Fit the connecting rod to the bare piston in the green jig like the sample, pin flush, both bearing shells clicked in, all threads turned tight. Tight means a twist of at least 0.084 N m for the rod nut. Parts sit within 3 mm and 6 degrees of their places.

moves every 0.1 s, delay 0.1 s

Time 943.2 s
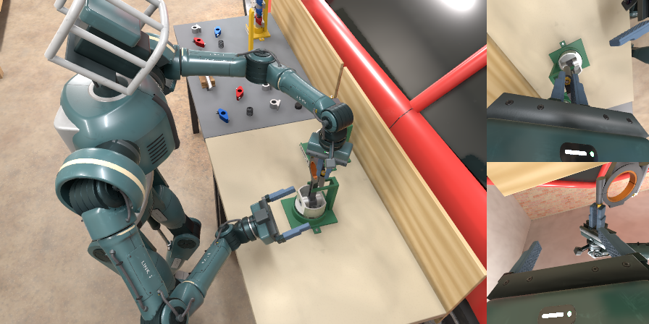C550 R544734408590463523475499597110e462732332 L560732434500600500419500559012e516684495

L500500502500510500505
L501500501501465501500
L501501502501446501500
L502501500501442501500
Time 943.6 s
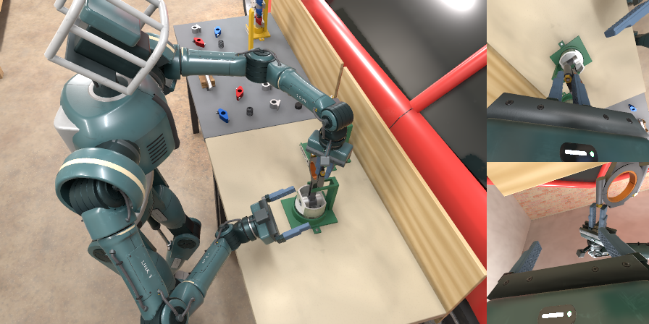C550 R544734408590463523475499597110e462732332 L561732434500600500410500544017e516683495

L502500499501441501500
L501500500501441501500e500504498
L502500501501441501500
L502501501501442500500
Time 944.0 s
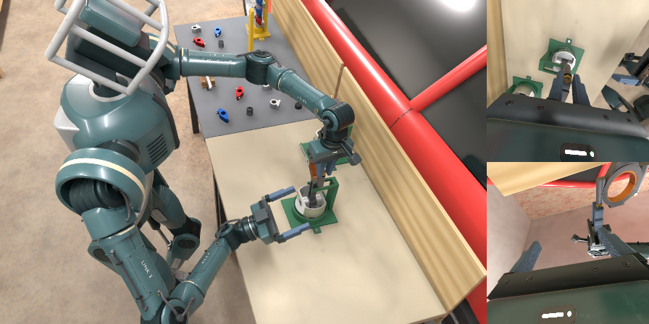C550 R544734408590463523475499597110e462732332 L561732434499600500415499447017e516685494

L501500501501442500500
L501500502500449501493
L500500501500491500500
L499500501500535499500
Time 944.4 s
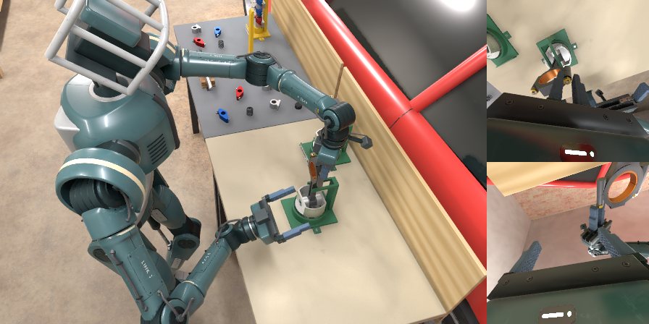C550 R544734408590463523475499597110e462732332 L562732434500600499462499407015e516686494

L499500501500555499495
L499500501500560499500
L499500502500560499500
L498500503500560499500
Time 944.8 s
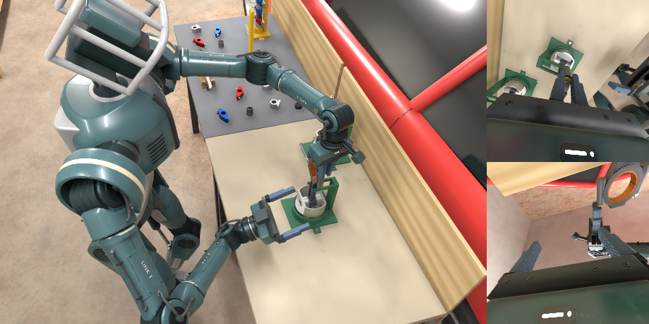C550 R544734408590463523475499597110e462732332 L561732433500600499404500473012e516684494

L498500503500560499500
L499500504501560499500
L499500504500560499500
L499500504500556499500
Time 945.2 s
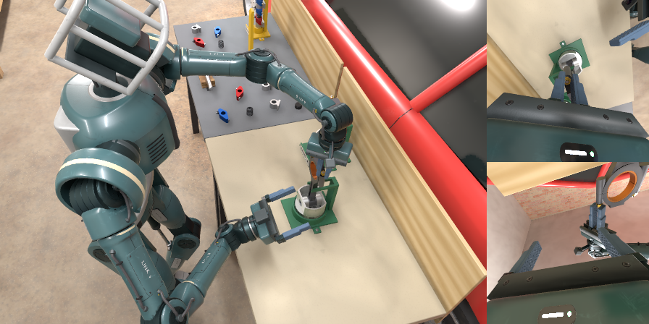C550 R544734408590463523475499597110e462732332 L560732434500600499419500559012e516683495

L500500503500535499500
L501500502501512500500
L501500501501503500500
hold
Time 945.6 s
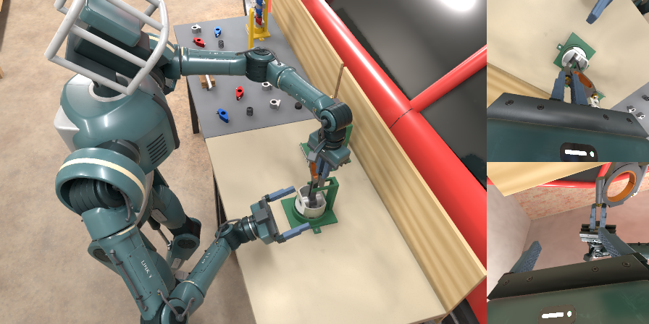C550 R544734408590463523475499597110e462732332 L560732434500600500441500580012e516683495

L500500501500497500510
L501500500500475500505
L501500500501453501500e500505497
L501500501501443501500
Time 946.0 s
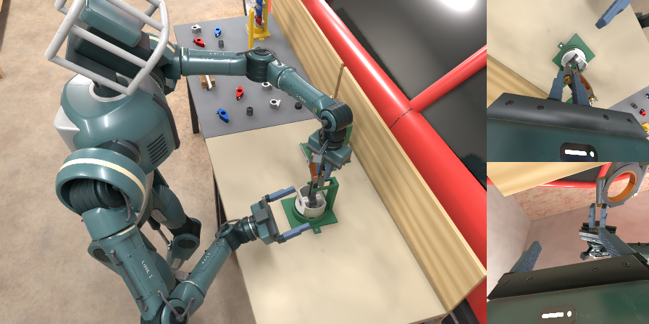C550 R544734408590463523475499597110e462732332 L561732434500600500422500563016e516683495

L501500500501441501500
L501500500501441501500
L501501500501441501500
L502500500501442500500
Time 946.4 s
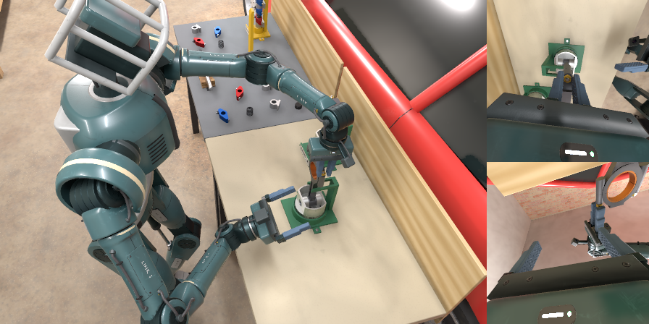C550 R544734408590463523475499597110e462732332 L561732434500600500402500478017e516685494

L502500501501442500500
L501500501500441501500
L501500502500449501493
L500500501500491500500
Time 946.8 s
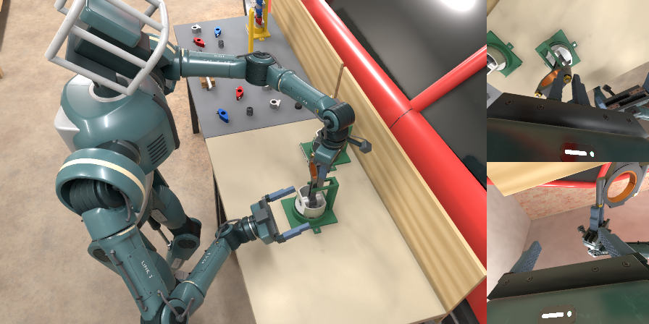C550 R544734408590463523475499597110e462732332 L562732434500600499462499408017e516686494

L499501500500536499500
L498500501500555499495
L498500501500560499500
L499500502500560499500
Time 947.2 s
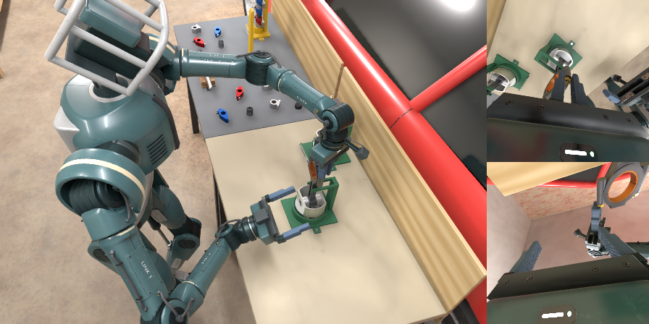C550 R544734408590463523475499597110e462732332 L561732433500600499418500443012e516685494

L499500503500560499504
L498500504501560499500
L498500504501560499500
L499500504500560500500
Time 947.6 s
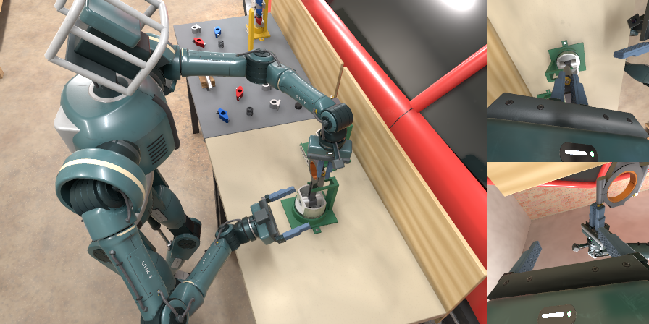C550 R544734408590463523475499597110e462732332 L560732433500600499408501540012e516684495

L499500504500551500510
L500500502501510500505
L501500502502466500500
L502500501501446501500
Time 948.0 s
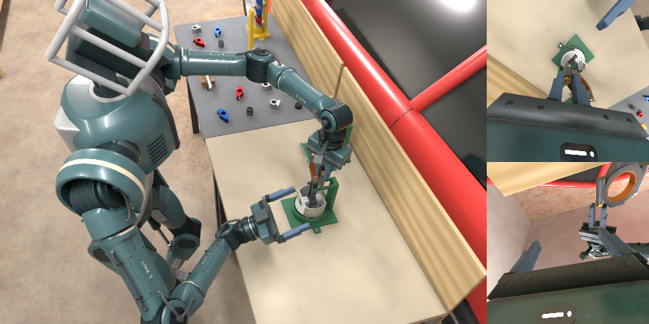C550 R544734408590463523475499597110e462732332 L561732434500600500416500554017e516683495

L502499500501442501500e499504498
L501500500501441501500
L501501500501441501500
L502500501501441500500
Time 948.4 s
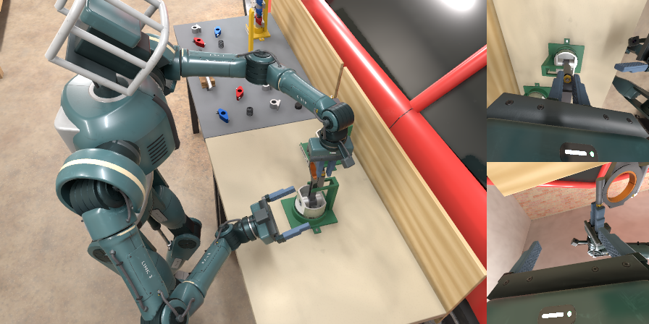C550 R544734408590463523475499597110e462733332 L561732434500600500402500479017e516684494

L502500501501442500500
L501501502501441501500
L501501501500450501493
L500500500500491500500
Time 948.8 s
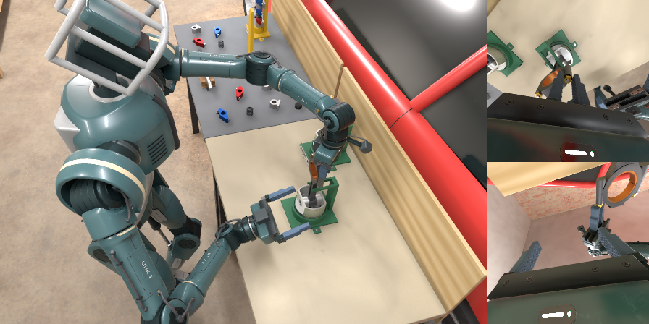C550 R544734408590463523475499597110e462733332 L562732434500600500461500408017e516685494

L499501500500535500500
L498500501500555499494
L498500502500560499500
L499500502500560499500
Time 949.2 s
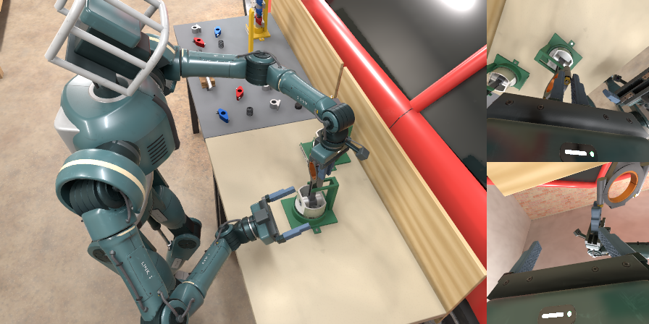C550 R544734408590463523475499597110e462733331 L561732433500600499418500443014e516685494

L499500503500560500504
L498500504500560500500
L498500504500560499500
L499500504500559499500
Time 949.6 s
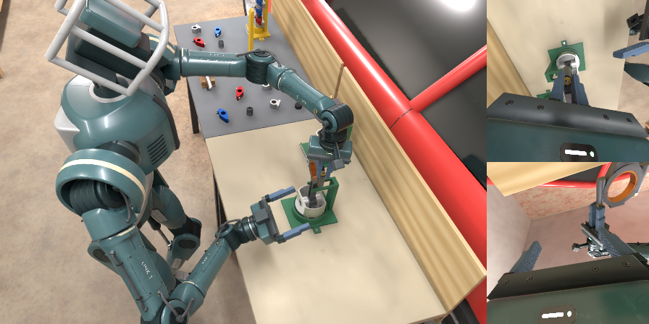C550 R544734408590463523475499597110e462733332 L560732433500600499408500540014e516684495

L500500504500551499510
L501500503500510500503
L502500503501466501500
L502500502501446501500e500504498
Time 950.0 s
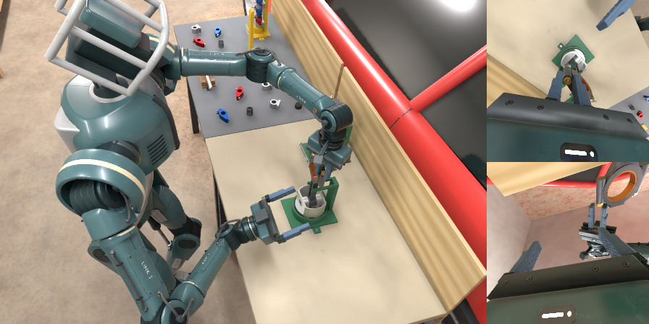C550 R544734408590463523475499597110e462733332 L561732434500600499416500554017e516683495

L501500500502442501500
L501500499502441501500
L501500500501441500500
L502500501501441500500
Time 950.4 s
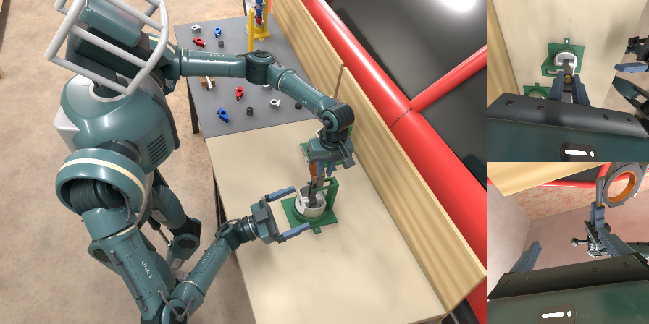C550 R544734408590463523475499597110e462732332 L561732434500600500402500479017e516684494

L502500502501441501500
L501501501500441501500
L501501501500450500493
L500500501500491500500
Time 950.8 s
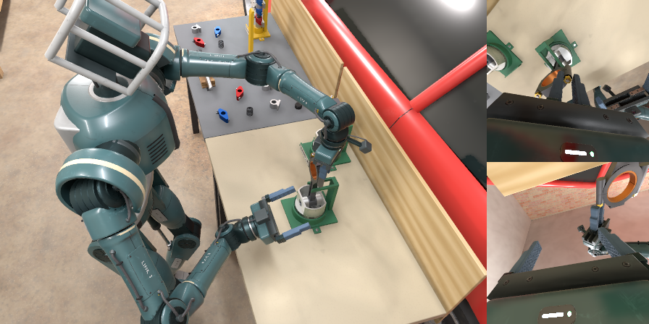C550 R544734408590463523475499597110e462732332 L562732434500600499461499408016e516685494

L499500500500536500500
L499500500500555499495
L499500501500559499500
L498500502500560499500
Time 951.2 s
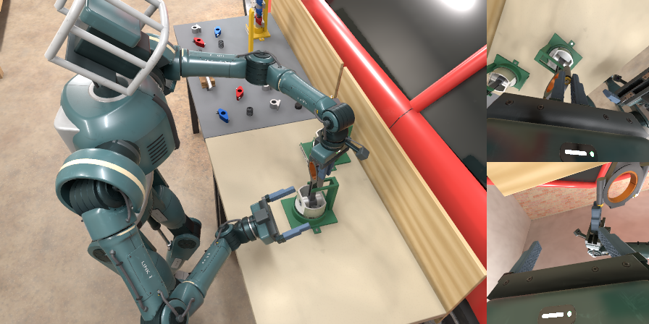C550 R544734408590463523475499597110e462732332 L561732433500600499412500452012e516684494

L498500502500561499500
L499500503500560499500
L499500503500559499500
L499500504500560499500
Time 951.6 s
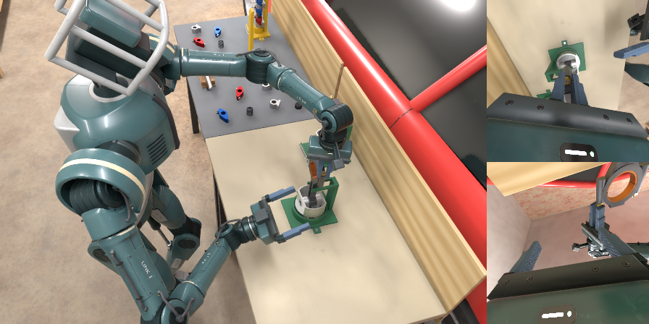C550 R544734408590463523475499597110e462732332 L560733433500600499408500539012e516683495

L499500504500556499500
L500500503500535500500
L500500502501513500500
hold
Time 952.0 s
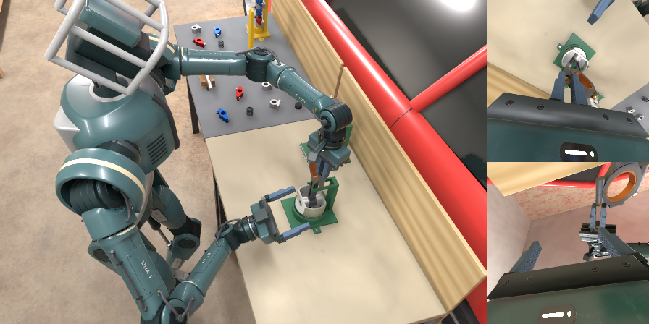C550 R544734408590463523475499597110e462732332 L560733434500600500440500580012e516683495

L500500501
L500500501500497500510
L501500500500476500505
L501499500501453501500e500506496
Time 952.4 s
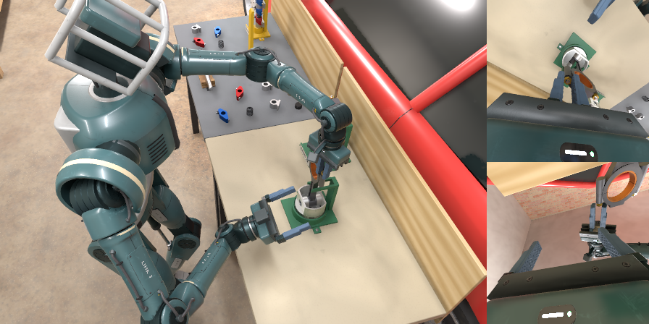C550 R544734408590463523475499597110e462732332 L561733434501600499429501571021e516683495

L500499502501443502500
L501500500501441501500
L502501499501441501500
L502500499501441501500
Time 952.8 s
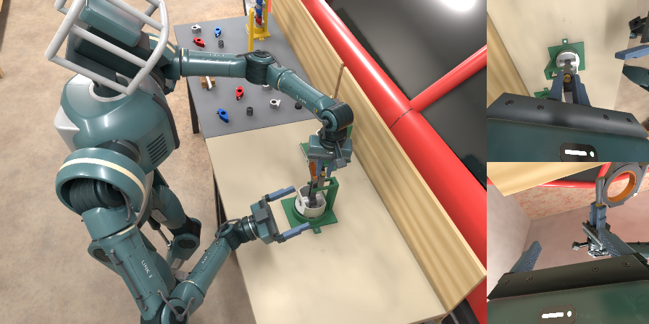C550 R544734408590463523475499597110e462732332 L561732434500600500400500490017e516685494

L502500501501441501500
L502500502501441500500
L501500502501442500500
L501500501500449500493
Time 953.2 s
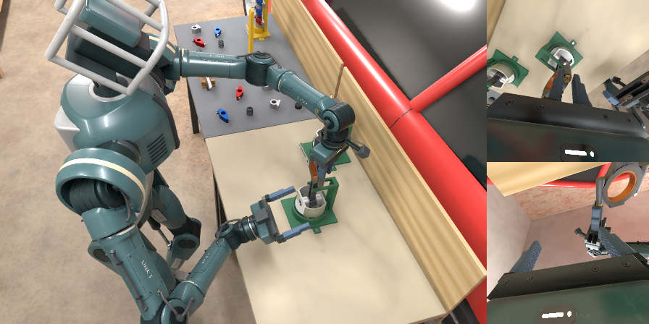C550 R544734408590463523475499597110e462732332 L562732434500600500446500416017e516686494

L500501500500491500500
L498501500500535500500
L498501500500555500495
L499501501500559499500
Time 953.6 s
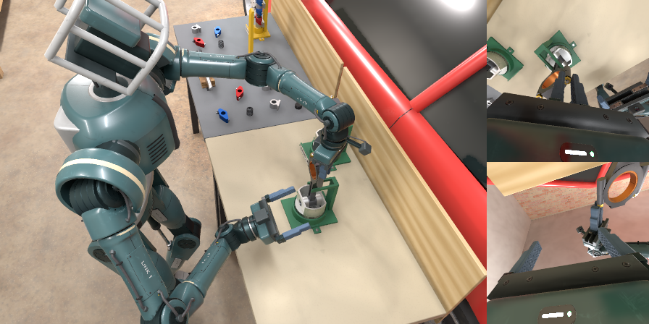C550 R544734408590463523475499597110e462732332 L561732433500600500425500434013e516685494

L499501502500560499500
L498501503500560500500
L498500503500560500500
L499500504500560499500
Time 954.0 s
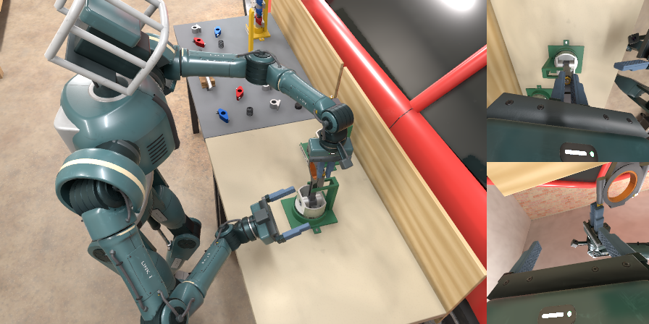C550 R544734408590463523475499597110e462732332 L561732433500600500402500518012e516684494

L499500504500560499500
L499500503500552499510
L500500502500514500505
L501500501501472501500
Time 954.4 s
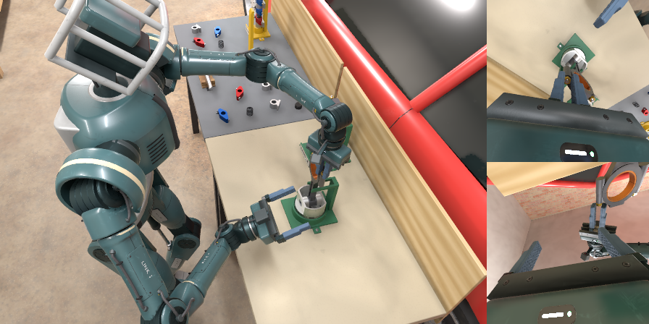C550 R544734408590463523475499597110e462732332 L560732434500600499429500571017e516683495

L501500501501453501500
L501500500501450500500
L501500500501449501500
L501501499501449501500
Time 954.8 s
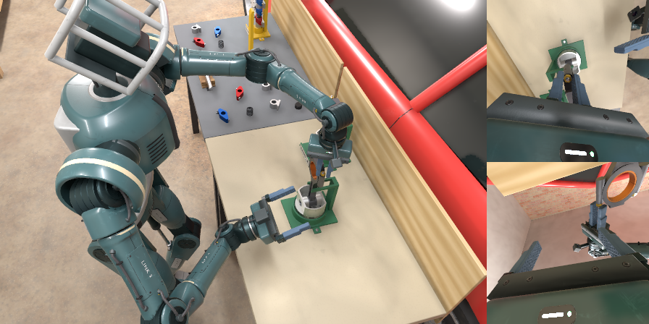C550 R544734408590463523475499597110e462732332 L561732434500600500401500514017e516684495

L502501500501450501500
L502500501500450500500e500507499
L501500501500450500500
L501501501501457501493
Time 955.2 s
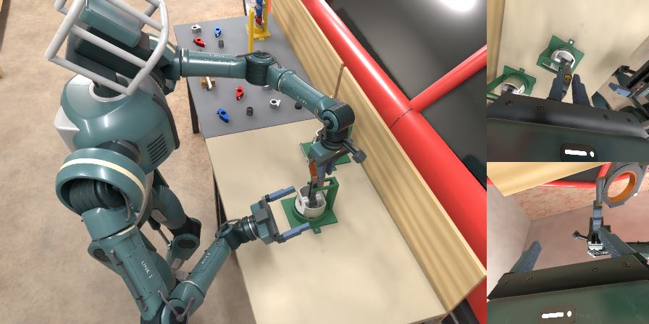C550 R544734408590463523475499597110e462732332 L562733434500600500419500441017e516685494

L500500500500495500500
L499500499500537499500
L499500499500556499494
L498500500499558500500
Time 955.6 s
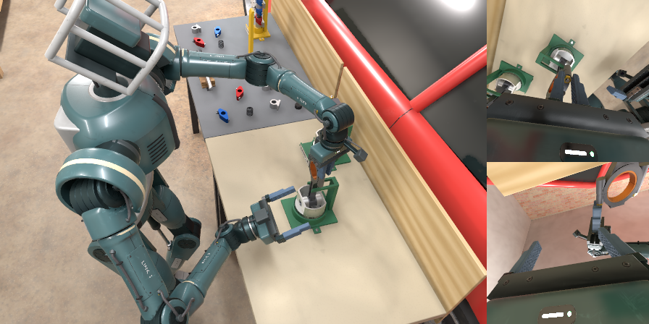C550 R544734408590463523475499597110e462732332 L561733434500600500408500462014e516685494

L498500500499558500500
L498500500499551499510
L500500500500510500503
L501499500501465501500
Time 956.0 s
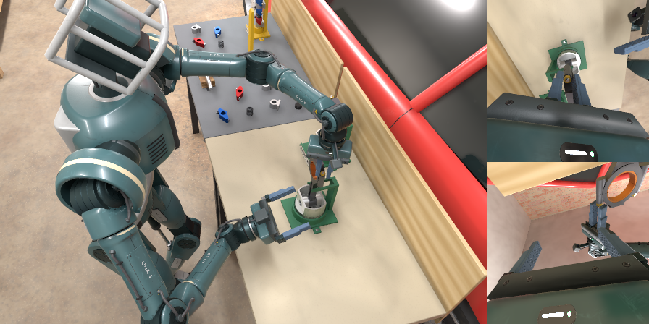C550 R544734408590463523475499597110e462732332 L561733434500600500403500524022e516684495

L502500500501445501500
L502501501500441500500
L502501501500441500500
L501500501501450501493
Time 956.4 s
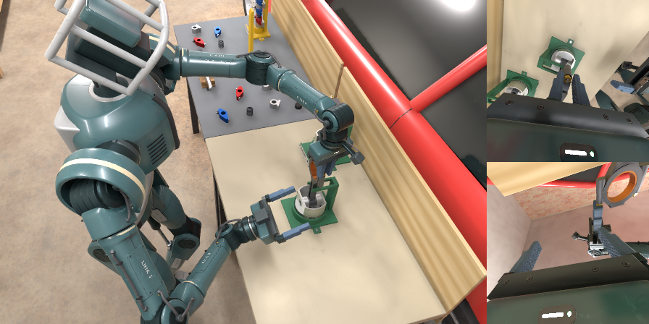C550 R544734408590463523475499597110e462732332 L562733434500600500416500446017e516685494

L500500500500491501500
L499500499499535500494
L498500499499555499500
L498500499500559499500
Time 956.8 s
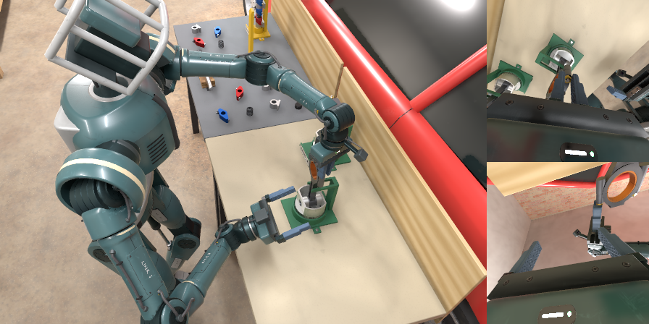C550 R544734408590463523475499597110e462732332 L561733434500600500408500461013e516685494

L498500500500559499500
L498499500499551499504
L500499500499509500500
L501500500500464501500
